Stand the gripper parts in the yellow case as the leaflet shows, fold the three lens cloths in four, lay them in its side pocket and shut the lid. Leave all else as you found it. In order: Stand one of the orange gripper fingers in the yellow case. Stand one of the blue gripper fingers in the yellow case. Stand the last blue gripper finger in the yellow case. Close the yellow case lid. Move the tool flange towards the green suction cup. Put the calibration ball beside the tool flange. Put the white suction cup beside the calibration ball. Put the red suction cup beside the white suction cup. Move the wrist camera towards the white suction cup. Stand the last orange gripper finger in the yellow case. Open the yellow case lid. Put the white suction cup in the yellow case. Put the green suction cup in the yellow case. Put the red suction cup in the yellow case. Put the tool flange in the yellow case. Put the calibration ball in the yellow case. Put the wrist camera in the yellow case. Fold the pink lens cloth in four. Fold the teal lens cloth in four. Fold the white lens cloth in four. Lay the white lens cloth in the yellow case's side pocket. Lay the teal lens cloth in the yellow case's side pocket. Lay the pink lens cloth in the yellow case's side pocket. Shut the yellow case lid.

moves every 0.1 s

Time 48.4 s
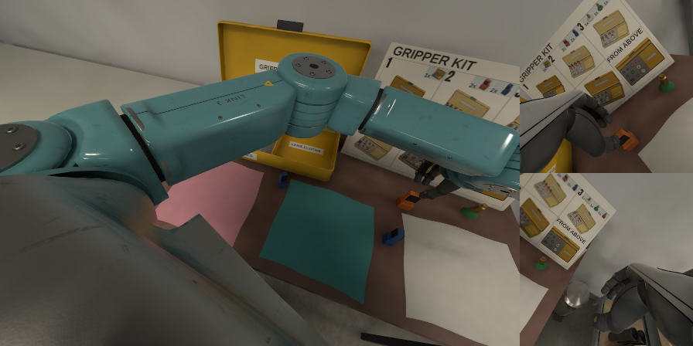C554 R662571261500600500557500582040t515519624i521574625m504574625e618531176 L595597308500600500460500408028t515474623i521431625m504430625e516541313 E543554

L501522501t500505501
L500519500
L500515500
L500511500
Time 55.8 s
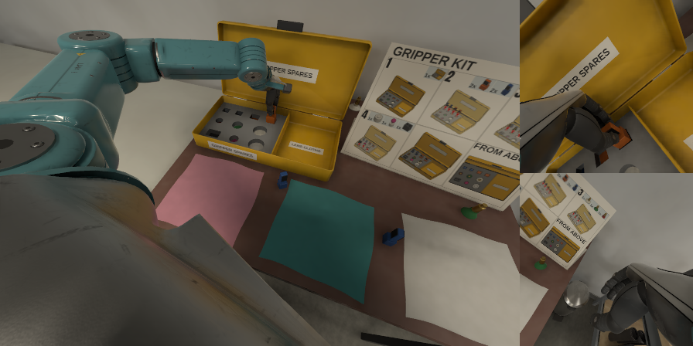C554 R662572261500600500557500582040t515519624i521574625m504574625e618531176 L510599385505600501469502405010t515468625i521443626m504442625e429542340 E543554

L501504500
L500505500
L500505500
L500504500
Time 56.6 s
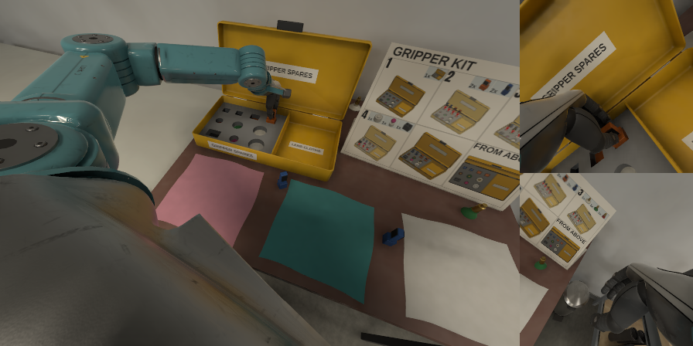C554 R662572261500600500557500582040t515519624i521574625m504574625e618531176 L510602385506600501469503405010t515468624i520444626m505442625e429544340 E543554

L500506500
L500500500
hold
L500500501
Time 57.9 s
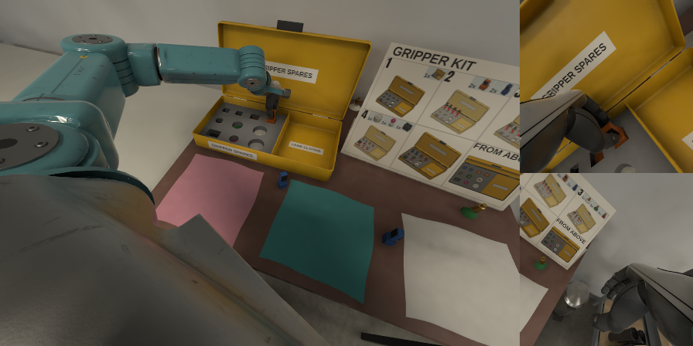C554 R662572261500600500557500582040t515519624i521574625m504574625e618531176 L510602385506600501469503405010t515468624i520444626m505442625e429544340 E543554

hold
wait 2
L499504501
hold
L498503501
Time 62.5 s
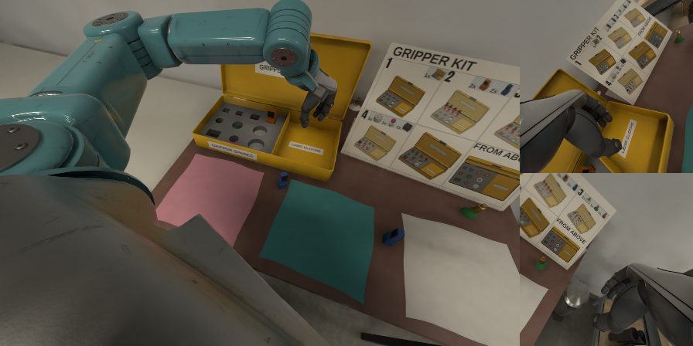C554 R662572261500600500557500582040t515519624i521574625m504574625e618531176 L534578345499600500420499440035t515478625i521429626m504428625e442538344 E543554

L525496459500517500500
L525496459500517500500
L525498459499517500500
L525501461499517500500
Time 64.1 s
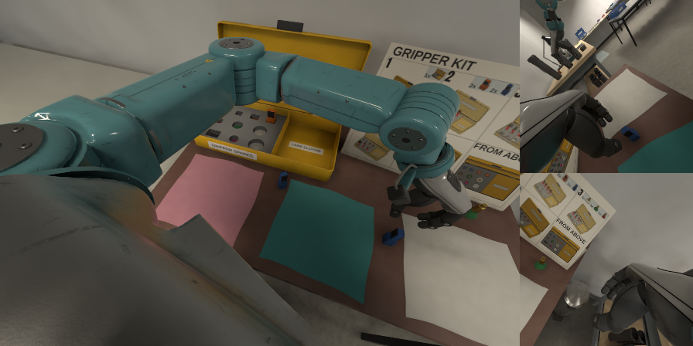C554 R662571261500600500557500582040t515519624i521574625m504574625e618531176 L574589287499600500405499531035t515478625i521429626m504428625e490543336 E543554

L506503492
hold
hold
hold
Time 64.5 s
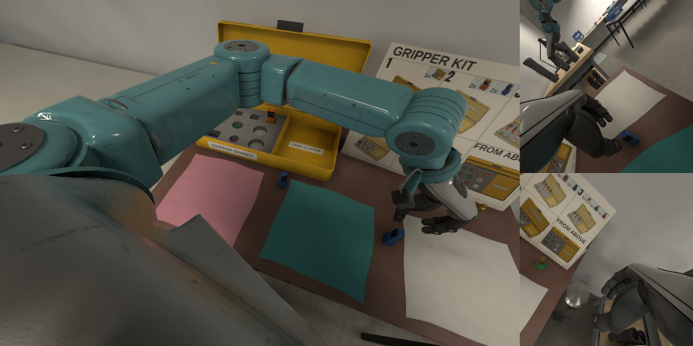C554 R662572261500600500557500582040t515519624i521574625m504574625e618531176 L575589285499600500406499533035t515478625i521429626m504428625e493544334 E543554

L501510498499502499500t500498500i500502500
L503520495499503499500t501494499i500505499m500502500
L502525495500503499500t500497500i500502500
L502524497t500497500i500503500m500501500
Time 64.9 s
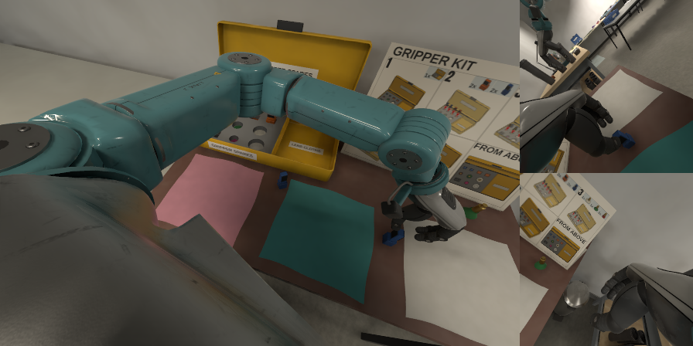C554 R662572261500600500557500582040t515519624i521574625m504574625e618531176 L576597283500600500407500537029t515475624i521432626m504430625e493548333 E543554

L501524499t501492498i500505498m500503499
L500523500t500501500i500499500m500502500
L499515500500501500500t500503500
hold
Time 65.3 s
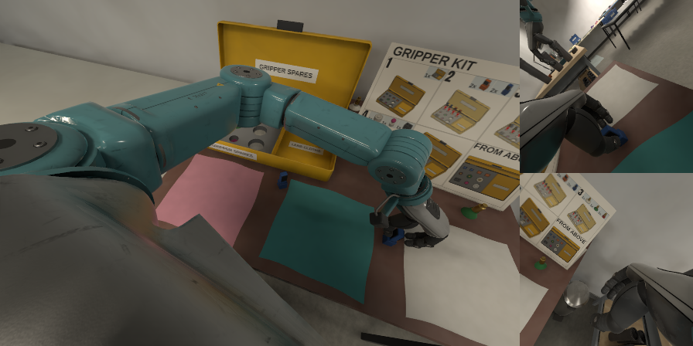C554 R662572261500600500557500582040t515519624i521574625m504574625e618531176 L576605283500600500407501538027t515474624i521432626m504432625e492553332 E543554

L500500500
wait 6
L500500501
L501500502
L501500502
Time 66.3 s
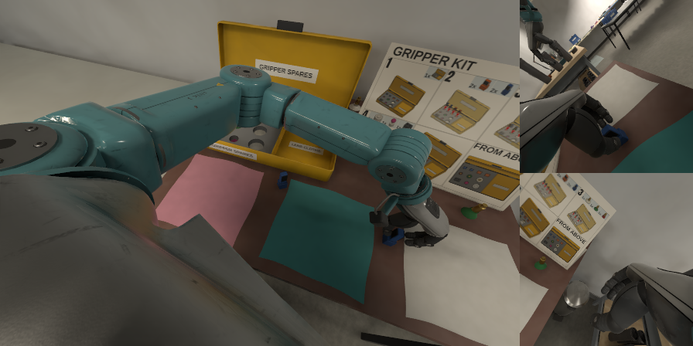C554 R662572261500600500557500582040t515519624i521574625m504574625e618531176 L576605284500600500407500538028t515475624i521432626m504432625e492553332 E543554

hold
hold
Lt500496501i500506500m500505500
hold
Lt500495500i500506500m500505500
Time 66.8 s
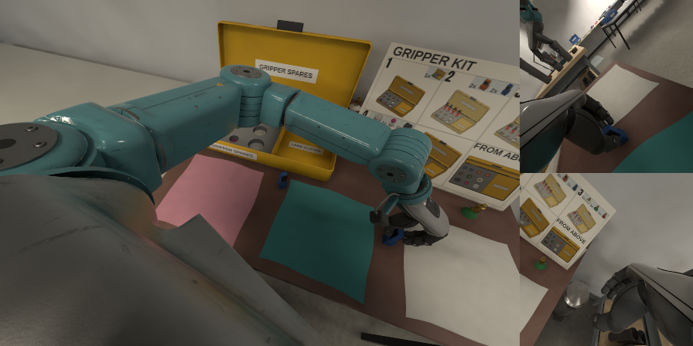C554 R662572261500600500557500582040t515519624i521574625m504574625e618531176 L576605284500600500407501538020t515472625i521437626m504436625e492553332 E543554

Lt500494500i500506500m500505500
Li500506500m500505500
Lt500495500i500507500m500505500
Lt500500499i500502500m500505500
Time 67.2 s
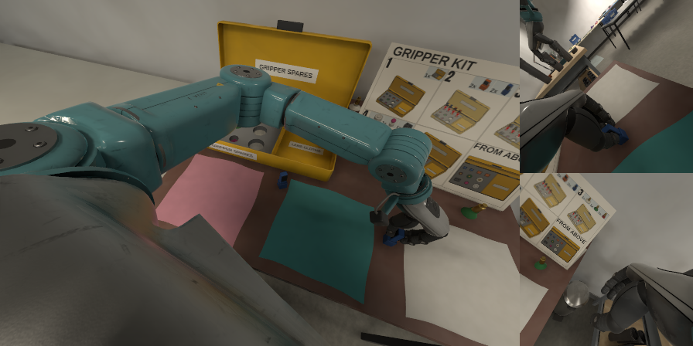C554 R662572261500600500557500582040t515519624i521574625m504574625e618531176 L576605284500600500407501538012t515469625i522442627m504441626e492553332 E543554

Lt500495498i499504498m500501499
Lt501488497i499507497m500501499
Lt501482495i499510496m500503498
Lt502482495i499511496m501505498
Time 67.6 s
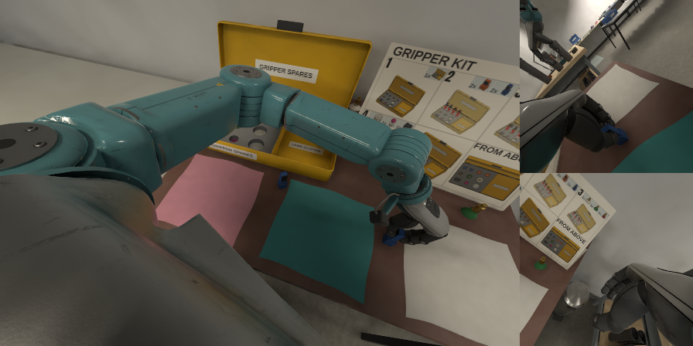C554 R662572261500600500557500582040t515519624i521574625m504574625e618531176 L576605284500600500407500538010t515467624i521443626m504441625e492553332 E543554

Li499512496
hold
hold
L500488500
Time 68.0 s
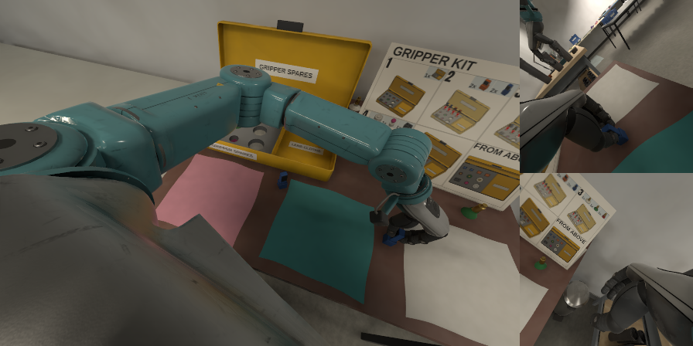C554 R662572261500600500557500582040t515519624i521574625m504574625e618531176 L576604284500600500407500538010t515467625i521443626m505441625e492553332 E543554

L500475500
L499463501500499500500e501477505
L496458504500497500500e499473506
L489461514500494500500
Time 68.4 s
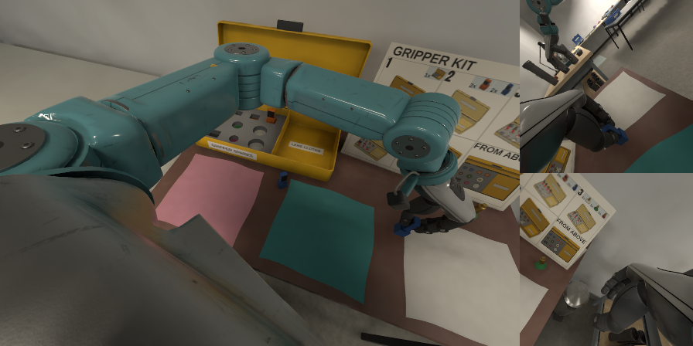C554 R662571261500600500557500582040t515519624i521574625m504574625e618531176 L575588285501600500406501535010t515467625i521443626m505441625e492545334 E543554

L481470524500490501500
L475480532500487501500
L472488535500485500500
L471492537500485500500
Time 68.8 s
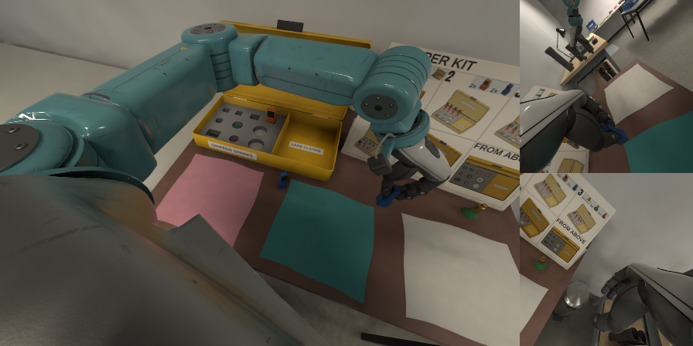C554 R662571261500600500557500582040t515519624i521574625m504574625e618531176 L564581299501600500401501516010t515467625i521443626m505441625e480540340 E543554

L471492538500485501500
L471492537500484501500e462492509
L471492537500484500500e462491506
L471492537500485500500
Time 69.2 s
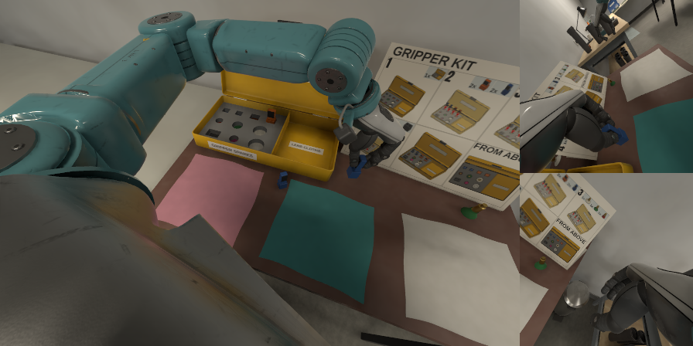C554 R662572261500600500557500582040t515519624i521574625m504574625e618531176 L551577315501600500400501492010t515467625i521443626m505441625e463538344 E543554

L471492537500485501500
L471492537500485501500
L472492537500485500500
L471493537500484500500
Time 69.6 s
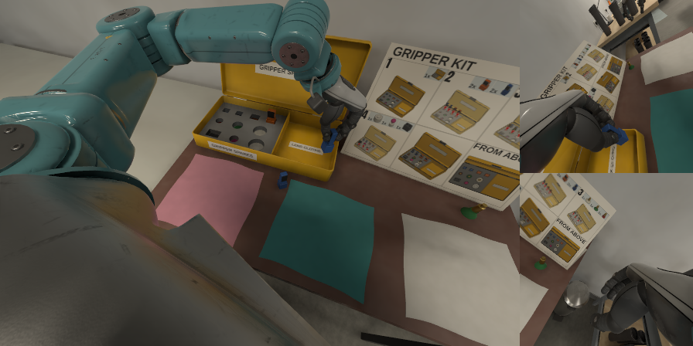C554 R662572261500600500557500582040t515519624i521574625m504574625e618531176 L539574331501600500405501470010t515467625i521443626m505441625e447536345 E543554

L470494536500484501500
L469496536500485501500
L469498536501485500500
L468501536501484500500e469496491
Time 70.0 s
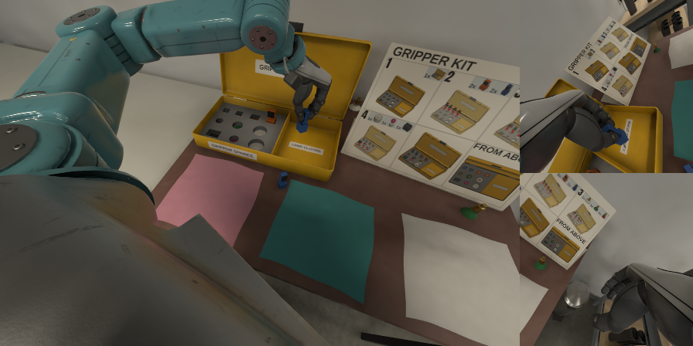C554 R662572261500600500557500582040t515519624i521574625m504574625e618531176 L525573346501600500414501449010t515467625i521443626m505441625e433536342 E543554

L468503535500484501500t503484494m500506497
L468504535500485501500
L468505535500485500500
L467504535500484500500
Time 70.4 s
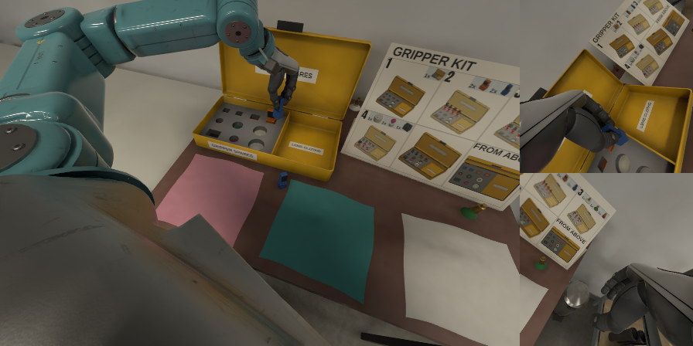C554 R662572261500600500557500582040t515519624i521574625m504574625e618531176 L511574361500600500428500431010t515467624i521443626m504442625e422535337 E543554

L467504534500484500500
L467504535501485500500
L468504535501485500500
L468505534500485501500
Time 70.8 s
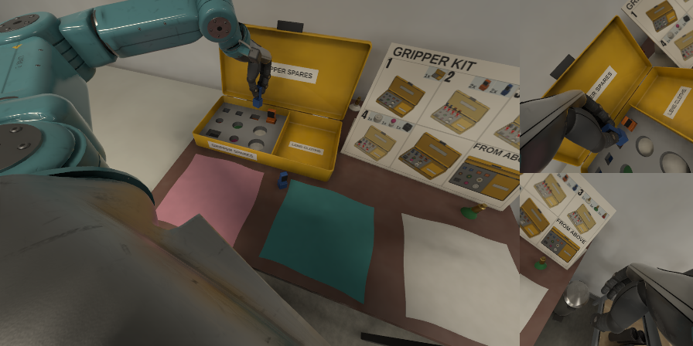C554 R662572261500600500557500582040t515519624i521574625m504574625e618531176 L497576376500600500445500416010t515467624i521443626m504442625e415535333 E543554

L468505534500484501500
L468506535500485500500
L470510533501486500500
L478520526501490500500
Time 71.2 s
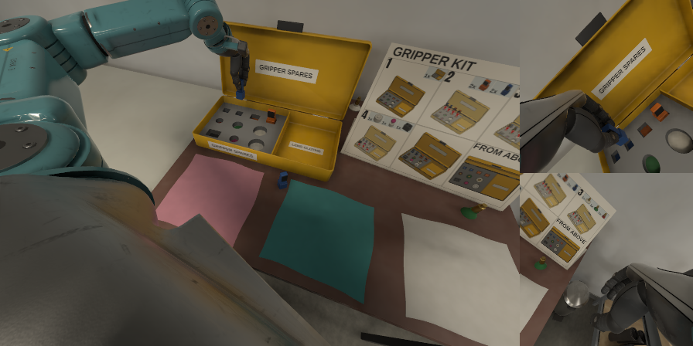C554 R662572261500600500557500582040t515519624i521574625m504574625e618531176 L484580390500600500464500407010t515467624i521443626m504442625e412536331 E543554

L488528517
L495528510500499501500
L498521506
L500511503
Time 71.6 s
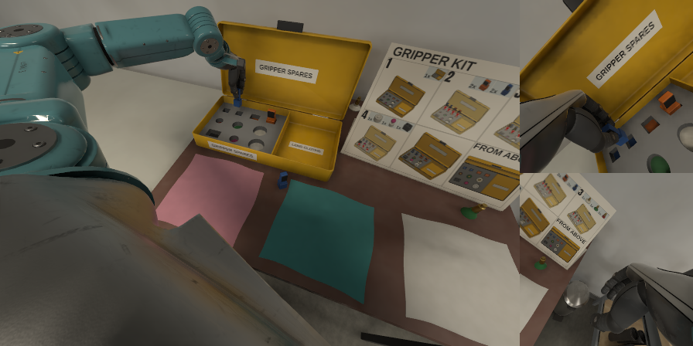C554 R662572261500600500557500582040t515519624i521574625m504574625e618531176 L482590394499600500466499406010t515467624i521443626m504442625e412538331 E543554

hold
hold
hold
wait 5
L499507500501499498500
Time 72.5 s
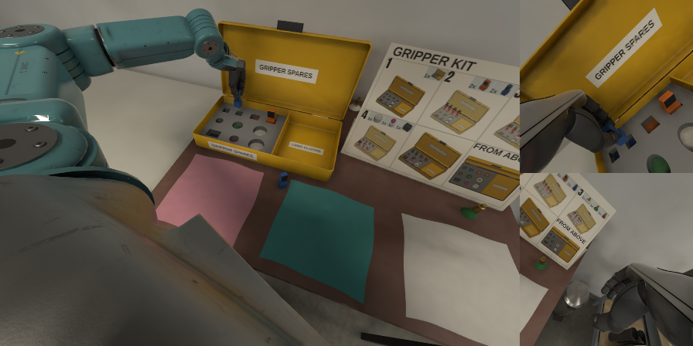C554 R662572261500600500557500582040t515519624i521574625m504574625e618531176 L482591394500600500466500406010t515467624i521443626m504442625e412538332 E543554

L499515500502498497500
L498518499503497497500
L499516499503497497500
L499510500
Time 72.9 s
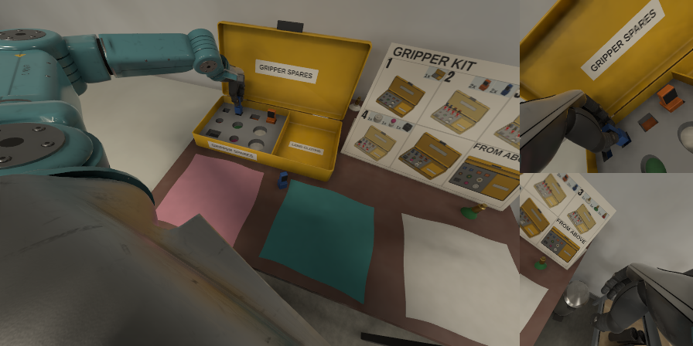C554 R662572261500600500557500582040t515519624i521574625m504574625e618531176 L481598394504600504470505405010t515467624i521443626m504442625e411539330 E543554

L500504500
hold
hold
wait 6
L500502500
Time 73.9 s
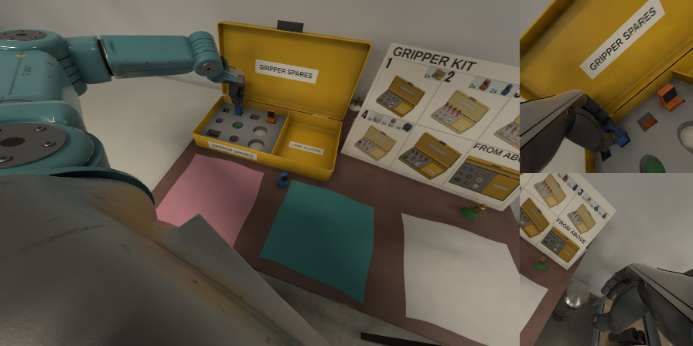C554 R662572261500600500557500582040t515519624i521574625m504574625e618531176 L482598394504600504470505405010t515467624i521443626m504442625e411539330 E543554

L500503500
L500504500
L500504500
L500505500
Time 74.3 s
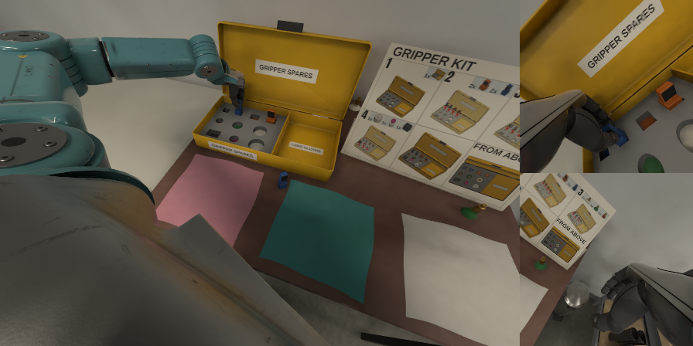C554 R662572261500600500557500582040t515519624i521574625m504574625e618531176 L482600394504600504470505405010t515467624i521443626m504442625e411539331 E543554

L500505501
L500504501
L500504500
L500504500
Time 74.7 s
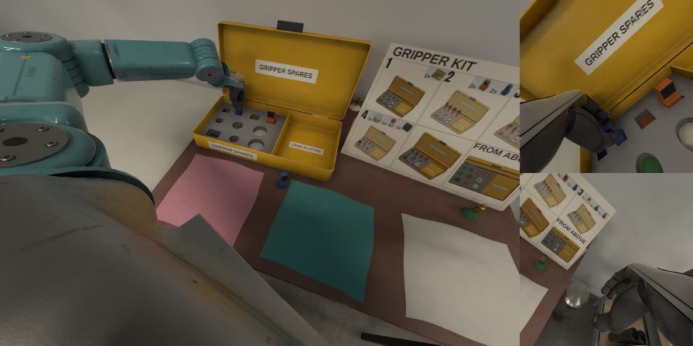C554 R662572261500600500557500582040t515519624i521574625m504574625e618531176 L482602394504600504470505405010t515467624i521443626m504442625e411540331 E543554

L500505500
L500504500
L500500500t502484495i500512495m500504498
hold
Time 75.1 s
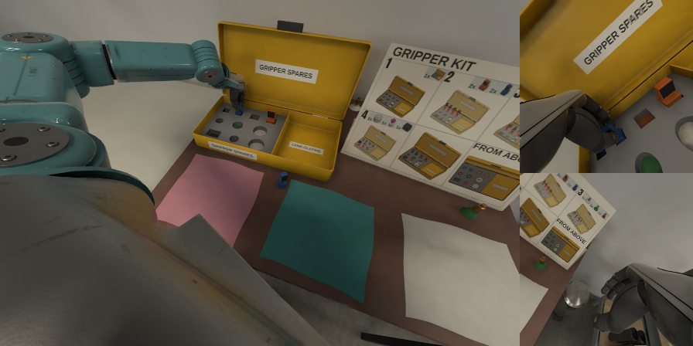C554 R662572261500600500557500582040t515519624i521574625m504574625e618531176 L482602395504600504470505405010t515467624i522443626m504442625e411540331 E543554

hold
hold
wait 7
Lt502486496i499510496
Lt501494498i499504498m500502499
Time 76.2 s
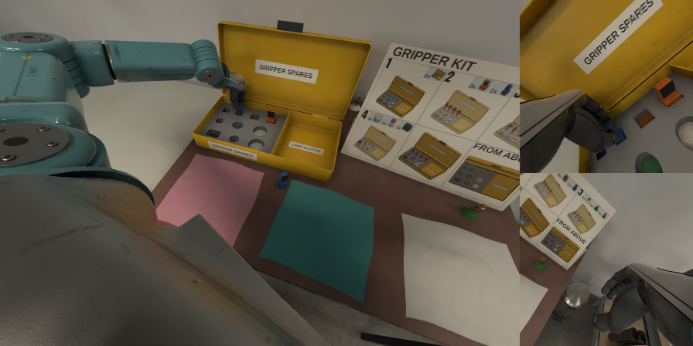C554 R662572261500600500557500582040t515519624i521574625m504574625e618531176 L482602394504600504470505405010t515467624i522443626m504442625e411540331 E543554

Lt500501500i500499500m500499500
Li500499500
Lt500501500i500499500m500498500
Lt500502500i500498500m500497500
Lt500504500i500496500m500496500
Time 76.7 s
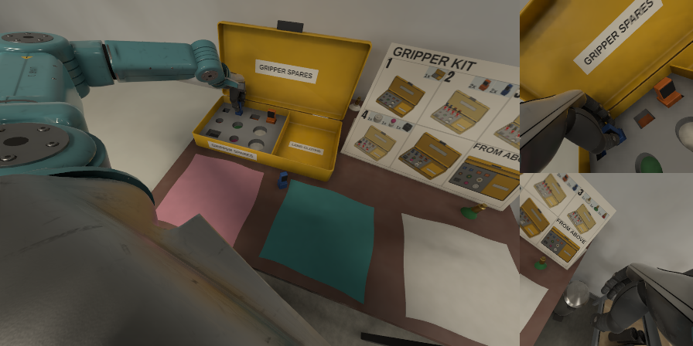C554 R662572261500600500557500582040t515519624i521574625m504574625e618531176 L482602395504600504470505405015t515470624i522441626m504439625e411540331 E543554

Lt500504500i500493500m500495500
Lt500502500i499494500
Lt500499500i499497500
Lt500499500
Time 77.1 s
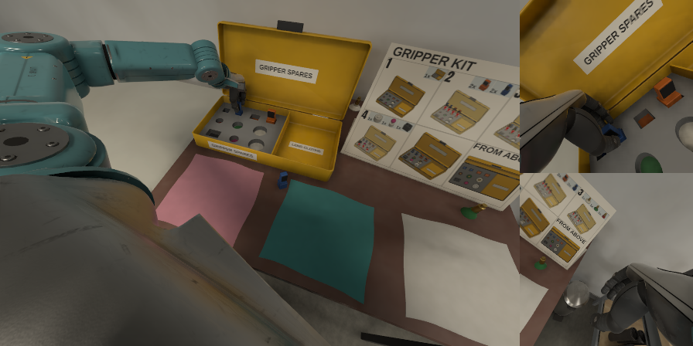C554 R662572261500600500557500582040t515519624i521574625m504574625e618531176 L482602395504600504470505405023t515472624i521434626m504435625e411540331 E543554

hold
hold
L500488500500501501500
L500475500499502502500
L501464498498502503500
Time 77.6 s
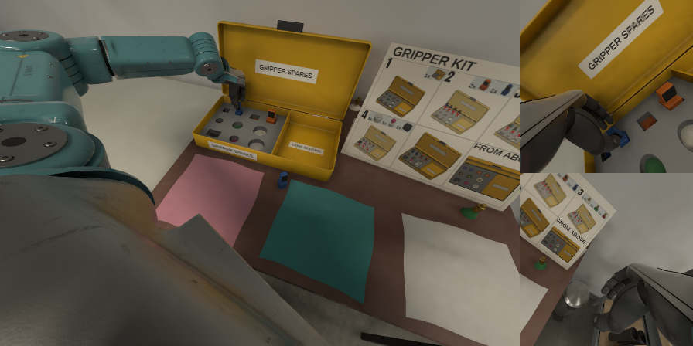C554 R662572261500600500557500582040t515519624i521574625m504574625e618531176 L481597394503600504469504405023t515472624i521434626m504434625e411539331 E543554

L504460494497501503500
L511467483498499502500
L518478471498496501500
L522489463499493501500
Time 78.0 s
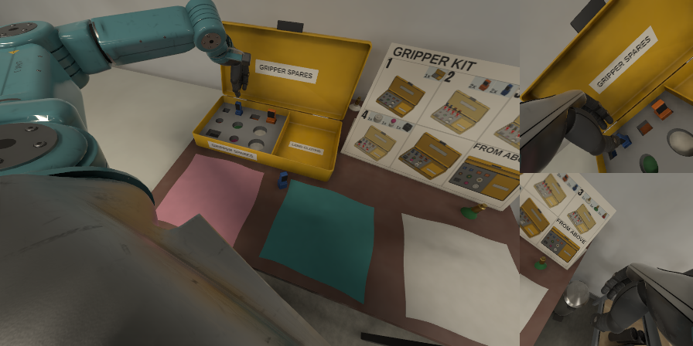C554 R662572261500600500557500582040t515519624i521574625m504574625e618531176 L486584387500600500471500404023t515472624i521434626m504434625e412537332 E543554

L523495461500492501500t500503500i500497500m500497501
L523498460500491500500m500496501
L524499460499491500500t500503500m500497500
L524499460499492500500e525502513
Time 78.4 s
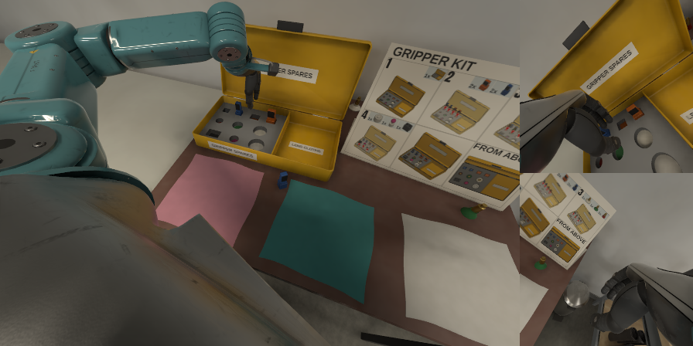C554 R662572261500600500557500582040t515519624i521574625m504574625e618531176 L496582370500600500483500401029t515475624i521431626m504431625e419539335 E543554

L524498460500492500500e530501514
L524498459500492501500
L524499459499492501500
L523500460499491500500
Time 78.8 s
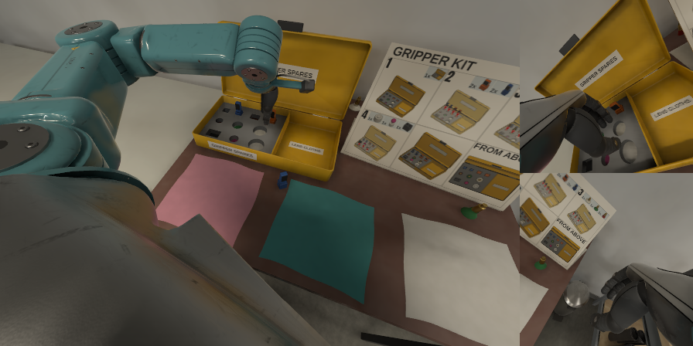C554 R662572261500600500557500582040t515519624i521574625m504574625e618531176 L506581353500600501495501400030t515476624i521431626m504431625e433540341 E543554

L521503459499490500500e546498510
L518508458500488500500e550487507
L514513458500487501500e549478505
L509516462499487501500e545478501
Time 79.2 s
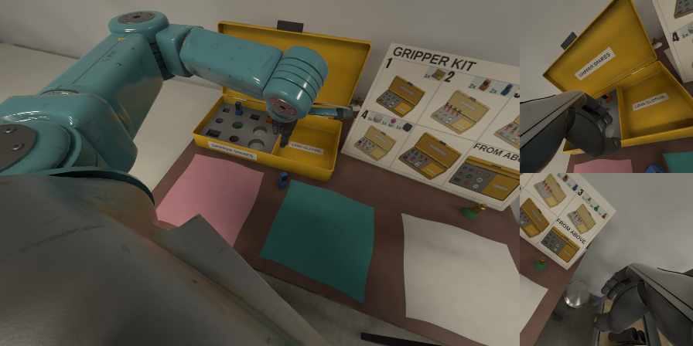C554 R662572261500600500557500582040t515519624i521574625m504574625e618531176 L514584335500600501512501401030t515476624i521431626m504431625e453536345 E543554

L506516467499487500500e540484498
L504513475500490500500e533489496
L503510482500493500500e524492496
L502505490499496500500e512495498
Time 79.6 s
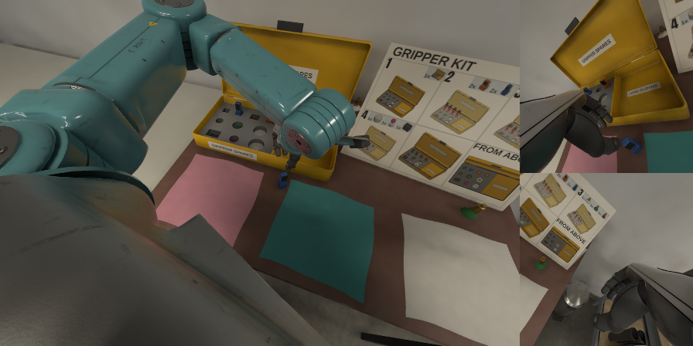C554 R662572261500600500557500582040t515519624i521574625m504574625e618531176 L516590324500600501526501404030t515476624i521431626m504431625e468531344 E543554

hold
hold
L500500501
hold
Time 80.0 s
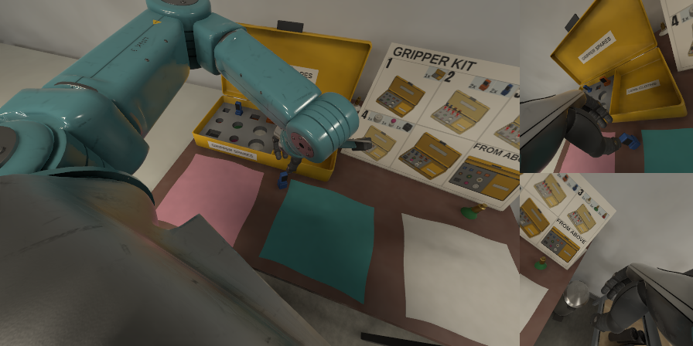C554 R662572261500600500557500582040t515519624i521574625m504574625e618531176 L516591323499600500527500404030t515476624i521431626m504431625e469530344 E543554

hold
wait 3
L500509500e503499499
L500519500e506497498
L501523500501501499500e506497499
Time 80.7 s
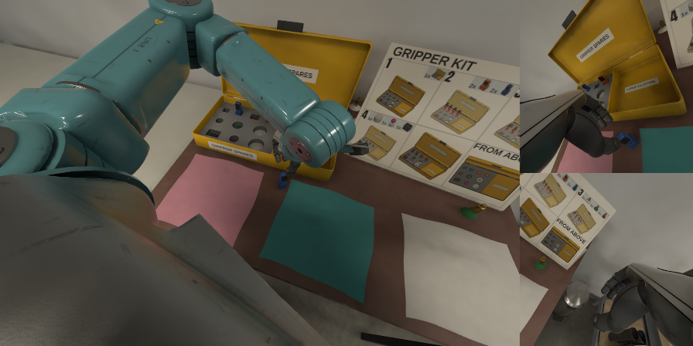C554 R662572261500600500557500582040t515519624i521574625m504574625e618531176 L516595323499600500527500404030t515476624i521431626m504431625e470530343 E543554

L501522500e508498498
L500522500500500500500e507504499
L499521500e505509499
L499514500
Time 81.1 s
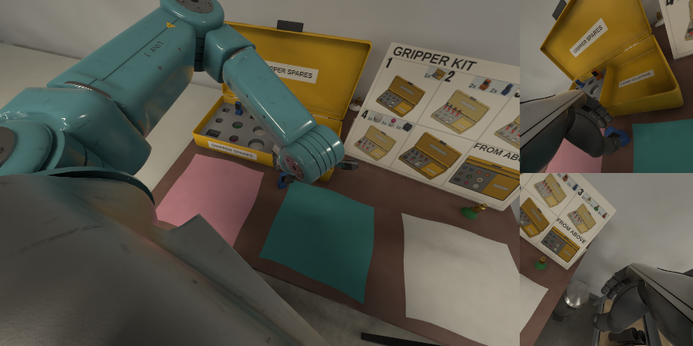C554 R662572261500600500557500582040t515519624i521574625m504574625e618531176 L516604323500600500527500404030t515476624i521431626m504431625e472531343 E543554

hold
hold
hold
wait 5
Lt500497500i500503500m500502500
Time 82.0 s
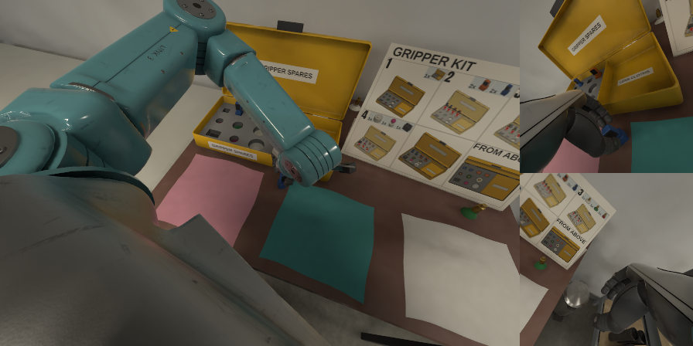C554 R662572261500600500557500582040t515519624i521574625m504574625e618531176 L516605323500600500527500404030t515476624i521431626m504431625e473532343 E543554

Lt500494500i500506500m500505500
Li500506500
Lt500495500i500506500m500505500
Lt500496500i500506500m500505500
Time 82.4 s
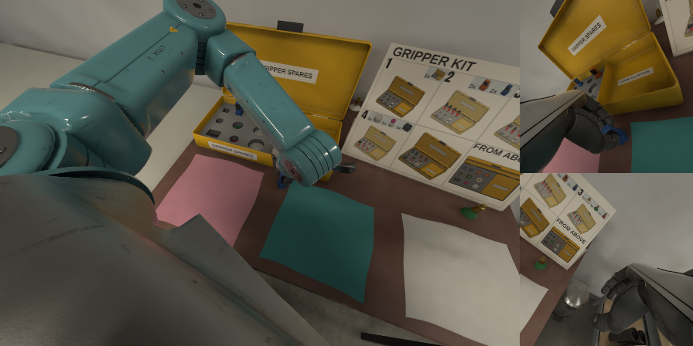C554 R662572261500600500557500582040t515519624i521574625m504574625e618531176 L516605323500600500527500404017t515469624i521439626m504437625e473532343 E543554

Lt500496500i500506500m500505500
Lt500496500i500507499m500505500
Lt500501500i500501499m500505500
Lt500498499i500503499m500501500
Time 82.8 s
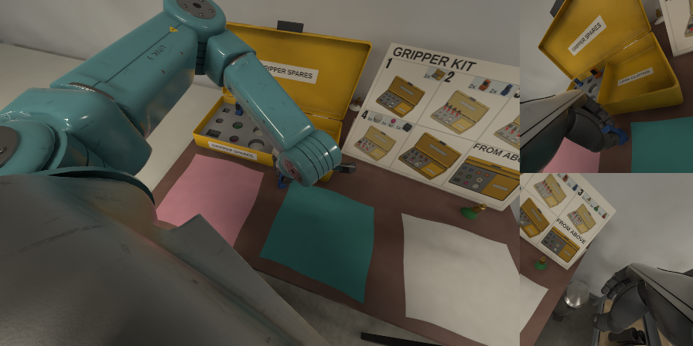C554 R662572261500600500557500582040t515519624i521574625m504574625e618531176 L516605323500600500527500404013t515470625i522442626m504442626e473532343 E543554

Lt501491497i499506498m500500499
Lt501484495i499510497m500502498
Lt502482495i499512496m500504498
Lm500505498
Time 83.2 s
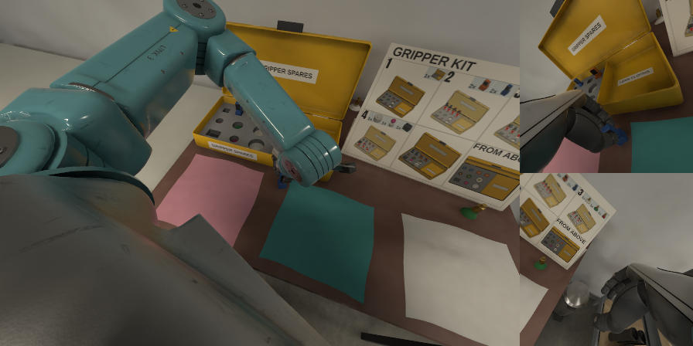C554 R662572261500600500557500582040t515519624i521574625m504574625e618531176 L516605323500600500527500404010t514467624i521443626m504441625e473532343 E543554

hold
hold
L500489500500501500500
L500476500
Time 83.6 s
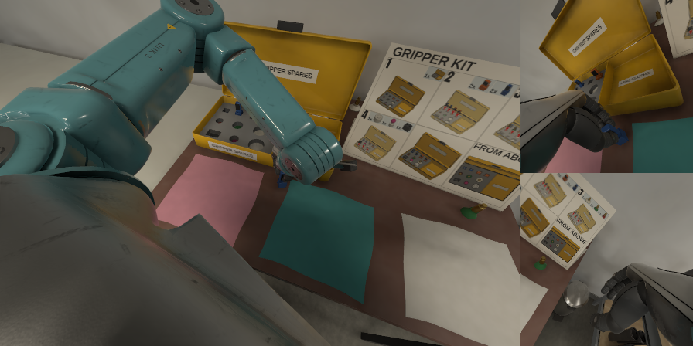C554 R662572261500600500557500582040t515519624i521574625m504574625e618531176 L516602323500600500526500403010t514467624i522443626m504441625e472531343 E543554

L500464501500502500500e494467498
L499458503500503500500e488465498
L493459511500505500500e472477501
L486467522500507500500e458485502
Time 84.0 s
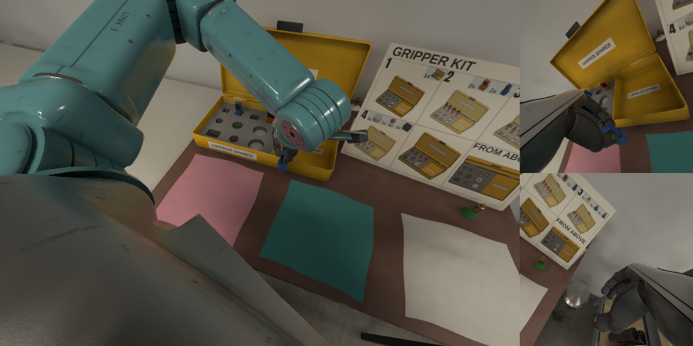C554 R662572261500600500557500582040t515519624i521574625m504574625e618531176 L514585327500600500520500402010t514467624i522443626m504441625e465519343 E543554

L481478532500509500500
L478487537500509500500
L476492538500509500500
L476493539500510500500
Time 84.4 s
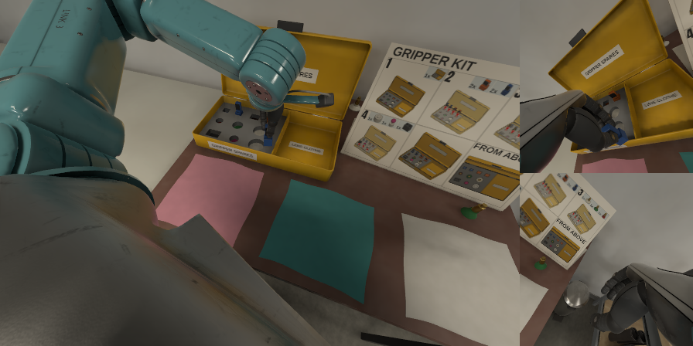C554 R662572261500600500557500582040t515519624i521574625m504574625e618531176 L505580342500600500507500400010t514467624i522443626m504441625e441519342 E543554

L476494539500510500500
L476494539500510500500
L476494539500510500500
L476494539501510500500
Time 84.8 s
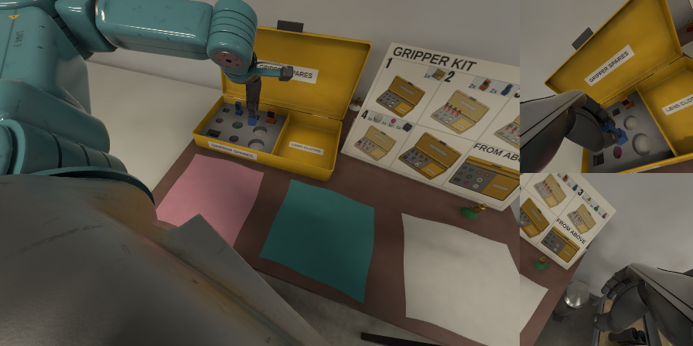C554 R662572261500600500557500582040t515519624i521574625m504574625e618531176 L494577359500600499492499400010t514467624i522443626m504441625e420526336 E543554

L476496540501509500500
L476498539500508500500
L476500539500508500500
L475502539501508500500
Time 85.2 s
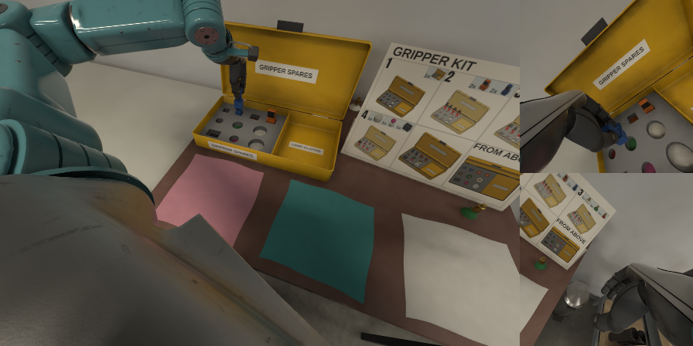C554 R662572261500600500557500582040t515519624i521574625m504574625e618531176 L484576376500600499480499402010t514467624i522443626m504441625e409531329 E543554

L475503539501508500500
L475504539501508500500
L476507538501508500500
L478512535500507500500
